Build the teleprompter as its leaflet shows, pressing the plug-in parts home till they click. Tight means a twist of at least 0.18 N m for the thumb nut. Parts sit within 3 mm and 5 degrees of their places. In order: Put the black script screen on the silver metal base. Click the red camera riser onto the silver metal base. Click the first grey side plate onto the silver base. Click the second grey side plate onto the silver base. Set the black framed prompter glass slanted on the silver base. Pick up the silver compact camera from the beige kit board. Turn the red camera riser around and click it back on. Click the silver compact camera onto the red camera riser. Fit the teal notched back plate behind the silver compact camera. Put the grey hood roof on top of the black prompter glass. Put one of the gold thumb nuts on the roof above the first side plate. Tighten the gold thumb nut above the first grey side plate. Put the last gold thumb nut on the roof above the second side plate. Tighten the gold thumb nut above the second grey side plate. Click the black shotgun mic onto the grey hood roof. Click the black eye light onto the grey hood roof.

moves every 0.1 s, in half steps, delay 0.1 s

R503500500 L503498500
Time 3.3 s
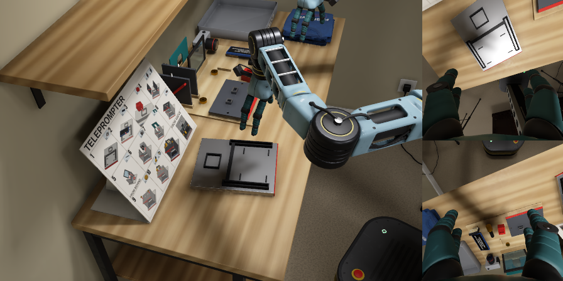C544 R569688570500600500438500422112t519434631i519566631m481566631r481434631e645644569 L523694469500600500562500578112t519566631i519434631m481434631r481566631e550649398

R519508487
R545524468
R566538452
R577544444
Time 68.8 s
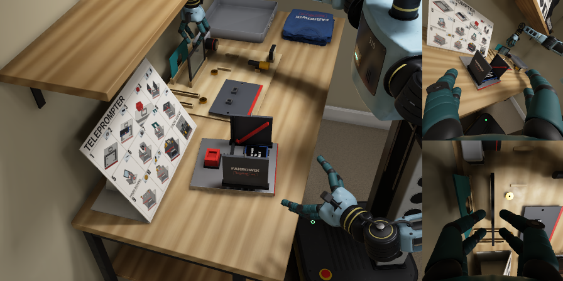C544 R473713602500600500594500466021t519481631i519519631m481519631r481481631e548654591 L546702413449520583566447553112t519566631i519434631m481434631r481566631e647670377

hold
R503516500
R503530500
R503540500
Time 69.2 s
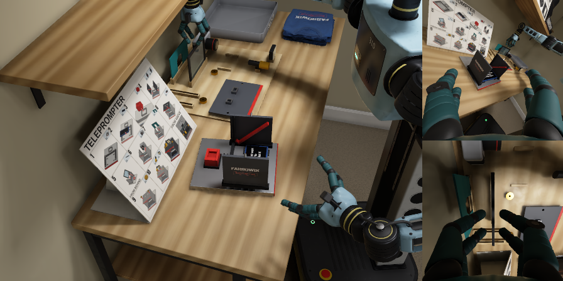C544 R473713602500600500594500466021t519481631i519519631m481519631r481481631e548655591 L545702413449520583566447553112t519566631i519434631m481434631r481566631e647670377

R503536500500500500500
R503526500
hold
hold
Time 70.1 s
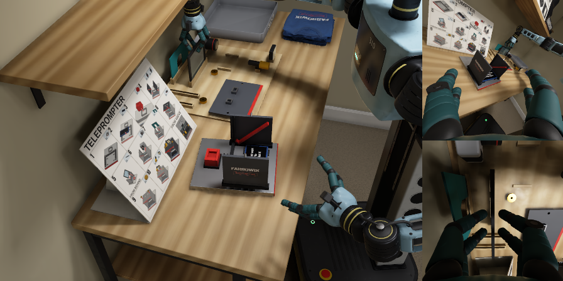C544 R473721602501600500594500466017t519484631i519517631m481517631r481482631e548658590 L545702413449520583566447553112t519566631i519434631m481434631r481566631e647670377

Rt500505500i500496500m500495500r500504500
Rt500505500i500496500m500495500r500504500
Rt500506500i500496500m500495500r500504500
Rt500501500i500496501m500499500r500504501
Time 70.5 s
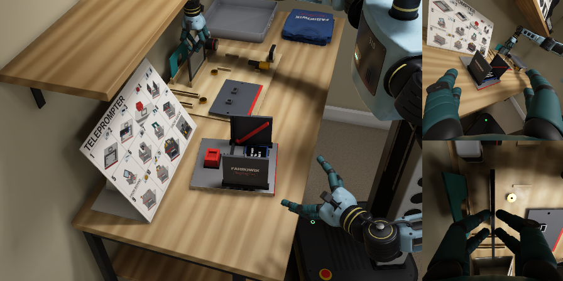C544 R473721602501600500594500466006t519490631i519512631m481511631r481487631e548658590 L545702413449520583566447553112t519566631i519434631m481434631r481566631e647670377

Ri500496500r500504500
Ri500501500m500500499r500504500
Rt500503499i500498499m500497499r500501499
Rt500514494i500481491m500481491r500517492
Rt500524486i500465478m500466478r500531479
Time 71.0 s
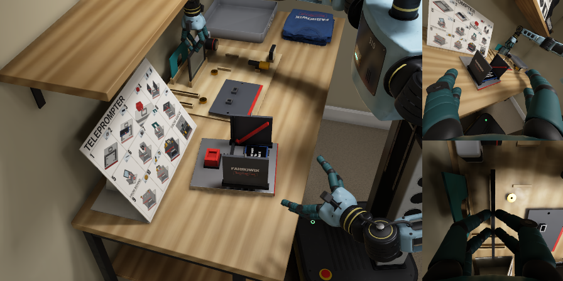C544 R473720602501600500594500466004t519491632i519511632m481511631r481491631e548658590 L545702413449520583566447553112t519566631i519434631m481434631r481566631e647670377

Rt500530479i500458466m500458466r500540468
R503494500t500529480m500460467
R503480500r500538469
R503462500t500528481m500460467
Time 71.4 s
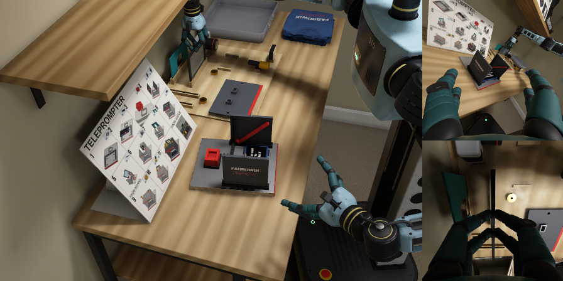C544 R473721602501600500594499466000t519493630i519509631m481508631r481493630e548658590 L545702413449520583566447553112t519566631i519434631m481434631r481566631e647670377

R503450500
R504446498
R507450490
R511456478500500503500
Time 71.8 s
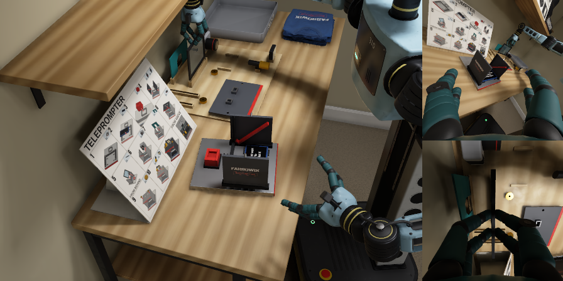C544 R473713602500600500594500466000t519494630i519509631m481508631r481493630e549655591 L545702413449520583566447553112t519566631i519434631m481434631r481566631e647670377

R521466456503498507500e535482537 Le497500498
R531476436504496512500e548486549
R540482420504496515500e551492549
R543484413504496515500e548494539
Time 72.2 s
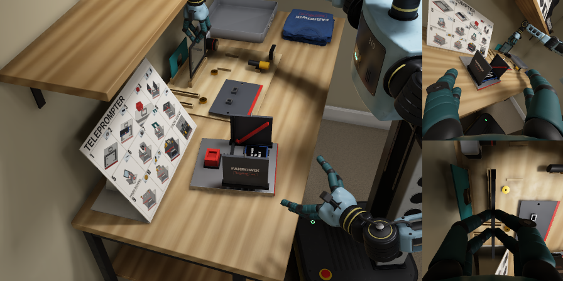C544 R476707594495600503595506468000t519494630i519509631m481508631r481493630e554652597 L545702413449520584566447553112t519566631i519434631m481434631r481566631e647670377

R544486411502496514500
R542486410502496514500
R542486410502496514500
R542486410504496515500
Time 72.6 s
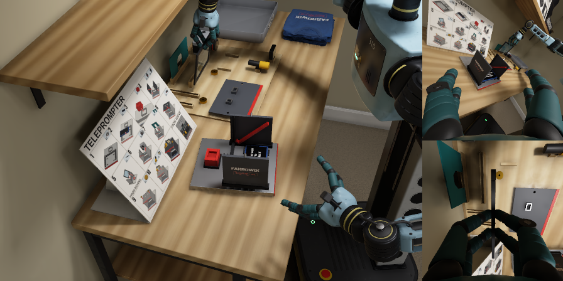C544 R483704578485599506594516470000t519494630i519509631m481508631r481493630e562651603 L545702413449520584566447553112t519566631i519434631m481434631r481566631e647670377

R542486410504496515500
R541486411501496516500
R541486411501496516500
R541486411502496514500
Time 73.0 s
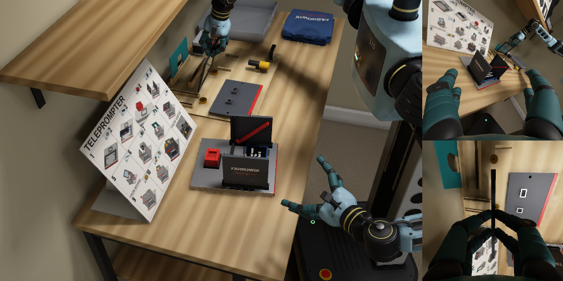C544 R490702563475597508593526473000t519494630i519509631m481508631r481493630e564651605 L545702413449520584566447553112t519566631i519434631m481434631r481566631e647670377

R541486411504496515500e482492487
R541486411504496515500e477488484
R541486411504496515500e472490480
R541486411504496515500e465488473
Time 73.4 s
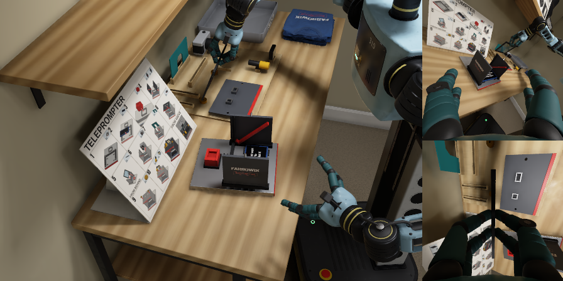C544 R496699547466593510590536476000t519494630i519509631m481508631r481493630e562650603 L545702413449520583566447553112t519566631i519434631m481434631r481566631e647670376

R541488411503496517500
R542488414503496517500
R542486414501496516500
R543486413502496514500
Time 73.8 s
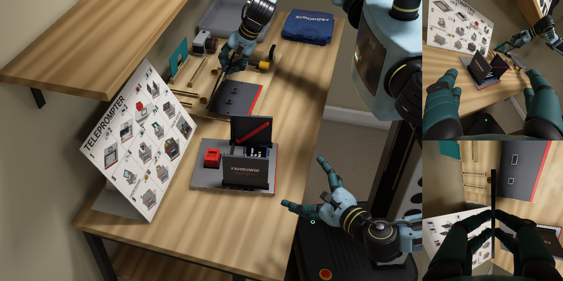C544 R502697533457590511587544478000t519494630i519509631m481508631r481493630e555648597 L545702413449520583566447553112t519566631i519434631m481434631r481566631e647670376

R543484408503494517500
R546484400504494518500
R549484393503494520500
R553484388503494520500e442478385
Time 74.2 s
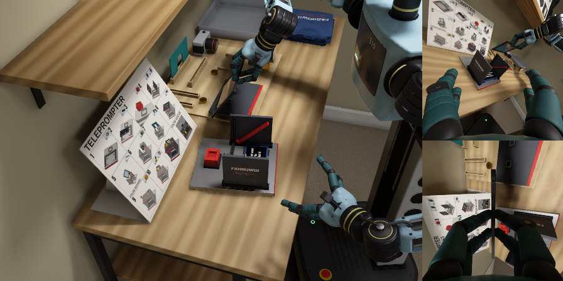C544 R510694514447584512582554482000t519494630i519509631m481508631r481493630e545647586 L545702413449520583566447553112t519566631i519434631m481434631r481566631e647670377

R551484391503496520500e455454374
R549486400503496520500e472432374
R544488414503496517500e488432383
R539490425502496514500e500438397
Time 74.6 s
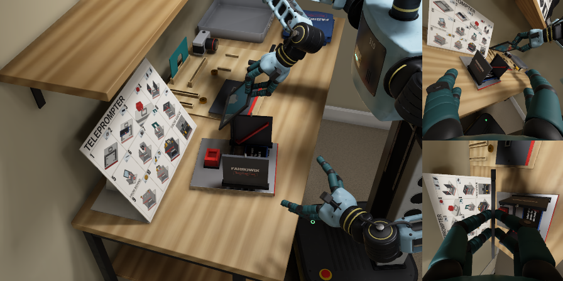C544 R518692497438578513576563485000t519494630i519509631m481508631r481493630e536640564 L545702413449520583566447553112t519566631i519434631m481434631r481566631e647670377

R534492436502496511500e505456410
R531494443502496511500e511460419
R531498443501496513500t500527482i500459465e516466416
R533504440501496513500e517478414
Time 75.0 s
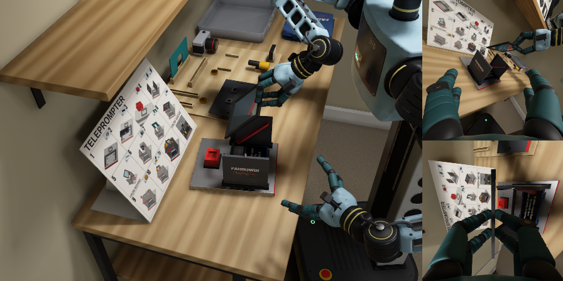C544 R524691483431571513570570488000t519494630i519509631m481508631r481493630e537630546 L545702413449520583566447553112t519566631i519434631m481434631r481566631e647670377

R526512453
R518518471501498506500
R507520490
R503518500
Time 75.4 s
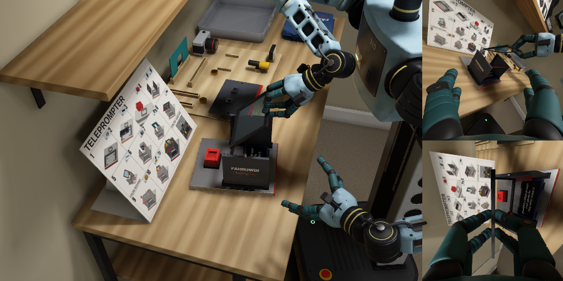C544 R528693474427568513567574490000t519493630i519508631m481508631r481493630e539628534 L546702413449520584566447553112t519566631i519434631m481434631r481566631e647670377

hold
R503504502
hold
hold
hold
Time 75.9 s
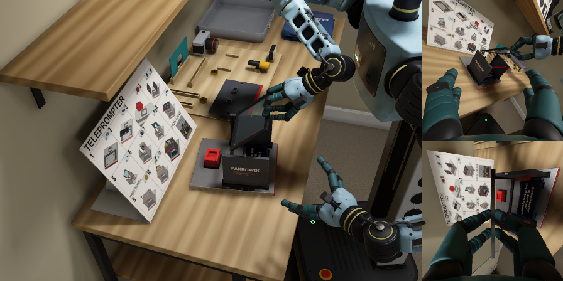C544 R528695474427568512567574490000t519493630i519508631m481508631r481493630e539629532 L545702413449520583566447553112t519566631i519434631m481434631r481566631e647670377

hold
R503500502499500502500
R502498504497500500500
R501498506494500498500
R498496506491500496500
R498498506489500495500
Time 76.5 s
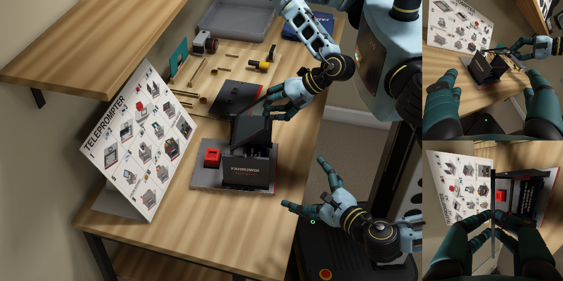C544 R528695474427568511567574490000t519493630i519508631m481508631r481493630e538630533 L545702413449520583566447553112t519566631i519434631m481434631r481566631e647670377

R498500506492500494500
R501504506495500497500
R502506504
R503506502
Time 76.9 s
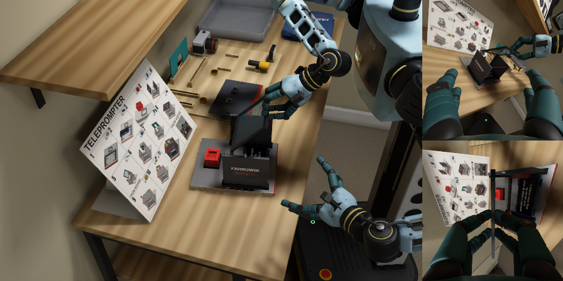C544 R527695475430571508569571486000t519493630i519508631m481508631r481493630e538630537 L545702413449520583566447553112t519566631i519434631m481434631r481566631e647670377

R502504504
R503502507
hold
R502500504503500500500
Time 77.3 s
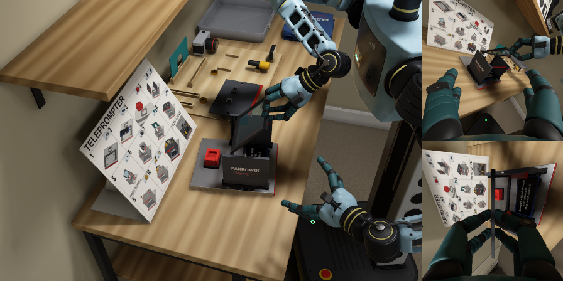C544 R528696475430571507570570485000t519493630i519508631m481508631r481493630e537631537 L545702413449520583566447553112t519566631i519434631m481434631r481566631e647670377

R503502500506500499500
R501504496508500499500
R502506494507500500500
R501510496
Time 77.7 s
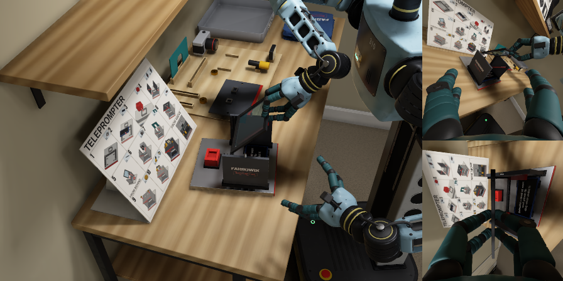C544 R528697475430571509570570487000t519493630i519508631m481508631r481493630e537631536 L545702413449520583566447553112t519566631i519434631m481434631r481566631e647670377

R501508498
hold
R503500502500500500500
R503500502
